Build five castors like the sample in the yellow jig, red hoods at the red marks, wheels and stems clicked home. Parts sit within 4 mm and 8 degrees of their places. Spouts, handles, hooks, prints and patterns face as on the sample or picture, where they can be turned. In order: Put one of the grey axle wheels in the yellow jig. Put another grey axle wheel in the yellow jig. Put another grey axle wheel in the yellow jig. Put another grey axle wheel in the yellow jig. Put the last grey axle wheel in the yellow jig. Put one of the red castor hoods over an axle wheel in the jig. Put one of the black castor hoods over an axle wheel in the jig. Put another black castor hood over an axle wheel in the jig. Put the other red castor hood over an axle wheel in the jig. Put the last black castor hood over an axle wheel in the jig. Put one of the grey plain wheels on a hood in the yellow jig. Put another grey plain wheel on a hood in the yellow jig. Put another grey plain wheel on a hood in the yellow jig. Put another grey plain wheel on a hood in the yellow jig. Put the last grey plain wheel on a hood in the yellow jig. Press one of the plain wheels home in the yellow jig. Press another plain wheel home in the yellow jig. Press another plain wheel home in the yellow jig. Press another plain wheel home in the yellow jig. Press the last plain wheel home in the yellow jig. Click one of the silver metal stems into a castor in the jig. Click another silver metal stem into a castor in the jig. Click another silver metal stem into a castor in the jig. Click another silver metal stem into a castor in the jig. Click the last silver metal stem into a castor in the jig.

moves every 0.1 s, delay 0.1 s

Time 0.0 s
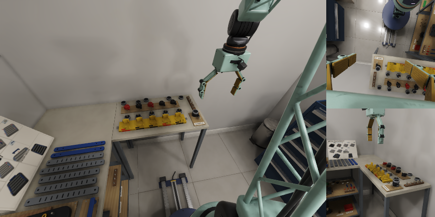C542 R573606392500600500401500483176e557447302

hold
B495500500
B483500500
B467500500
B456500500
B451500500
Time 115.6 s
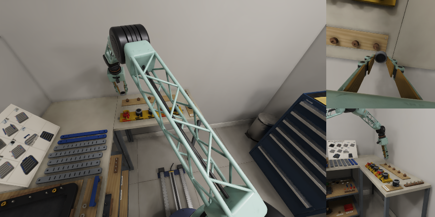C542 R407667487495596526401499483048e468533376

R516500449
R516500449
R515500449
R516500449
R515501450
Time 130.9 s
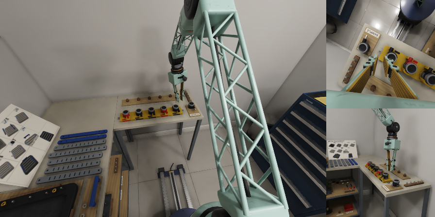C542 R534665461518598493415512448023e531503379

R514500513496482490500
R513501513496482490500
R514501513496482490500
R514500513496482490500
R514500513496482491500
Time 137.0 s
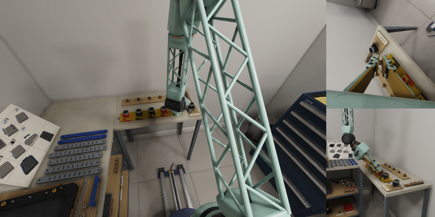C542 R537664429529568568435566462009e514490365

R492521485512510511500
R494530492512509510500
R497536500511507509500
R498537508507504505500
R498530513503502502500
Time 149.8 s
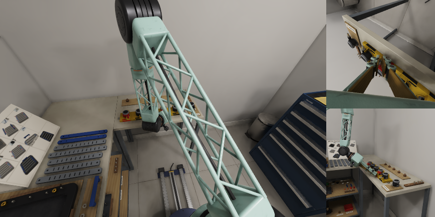C542 R507684430528558576419557486009e479517372

hold
hold
hold
hold
hold
R497495493
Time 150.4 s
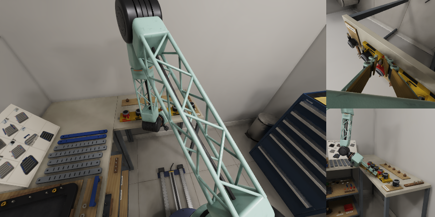C542 R507684430528558576419557486023e479517372

R495488486
R494475483499499499500
R496467487497498497500
R501463498493495494500
R508467510489493491500
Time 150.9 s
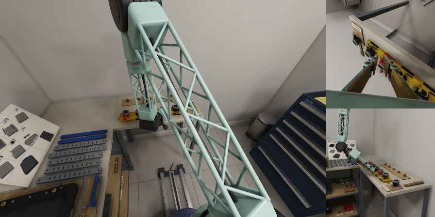C542 R504673424528559576421559483023e479507364

R516477522487492489500
R518487527487491489500
R519496530487491489500
R520499530488491489500
R520499531488491489500
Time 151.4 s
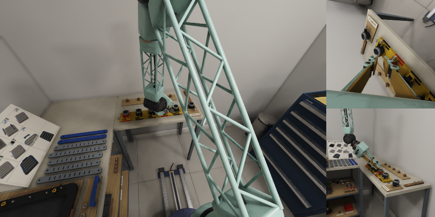C542 R513665438530570564440567455023e499490359

R521499530488491489500
R519499529488491489500
R518500528489491490500
R518500527489491490500
R518500527490491490500
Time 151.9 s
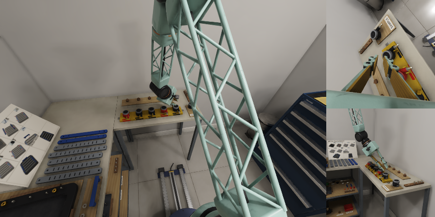C542 R523665452534577554460564435023e508490363

R517500527490492490500
R518500526490492490500
R518500526490491489500
R519500527490491489500
R519499529489491489500
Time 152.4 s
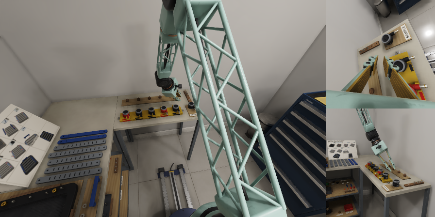C542 R533665467542580543484553417023e514497371

R520499530489491488500
R519500530489490488500
R520500530489490488500
R521500531489490488500
R521500531489490488500
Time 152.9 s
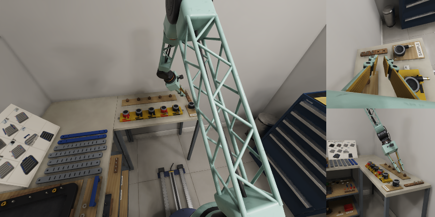C542 R543665481550580533505536407023e517505378

R520499531489490487500
R520499530489490487500
R520501531489490487500
R522505531490491488500
R520512530491492489500
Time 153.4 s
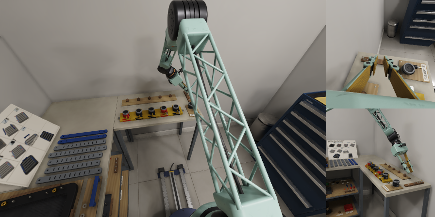C542 R553665497561575525526511404023e519520389

R514524522495493491500
R508534513498495494500
R503536505
R501531502
R499521500
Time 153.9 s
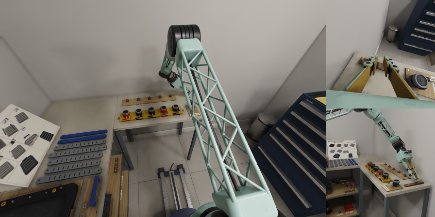C542 R559680505567571522533499406023e519541399

R499514500
hold
R500501500
hold
hold
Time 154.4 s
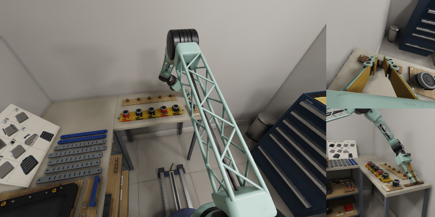C542 R558684505567571524534500406023e519543400

R500500500500500500477
hold
hold
hold
hold
hold
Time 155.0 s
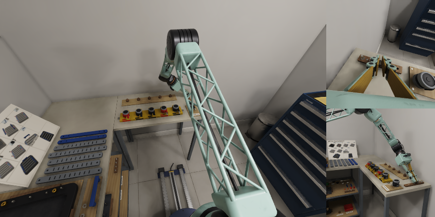C542 R558684505567571524534500406009e519543400

R500498500
R500490500
R499478499
R496463496502501502500
R492455490504503504500
R484461481507506507500
